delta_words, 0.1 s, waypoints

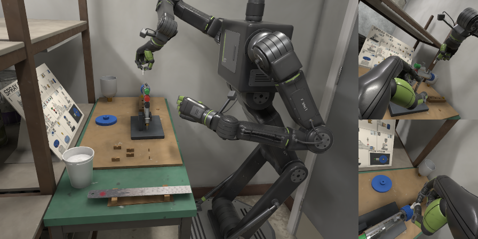R -142 268 1131, -6 100 0, -74 -4 67, 0, tips 17 36 106, 20 53 108, 7 45 62, -10 43 56, -22 42 50. L 40 337 956, -23 16 96, 91 39 15, 14, tips 16 -26 124, 15 -67 125, 7 -44 73, -10 -40 66, -22 -39 60. Base. Camera 534, 2 40 92, 100 -4 0

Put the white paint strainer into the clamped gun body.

R right 10 down 15 near 12 tipaway 3 ccw 7t501504498i500497497m500500500r500500500l500500500 L right 0 tipaway 0 open 1t500500500i500500500m500500500r500500500l500500500 B500500500
